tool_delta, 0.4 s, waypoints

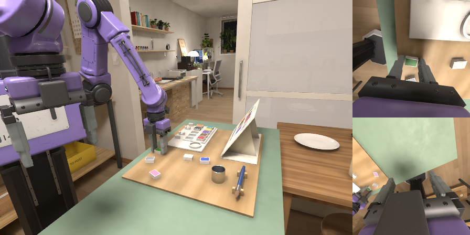R -209 141 299, 0 100 0, -68 0 -73, 94. L -85 343 661, 0 100 0, 83 0 -56, 40. Base. Camera 371, -2 31 95, 100 5 0

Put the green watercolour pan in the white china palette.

R500500500 L500500500500500500493 B500500500
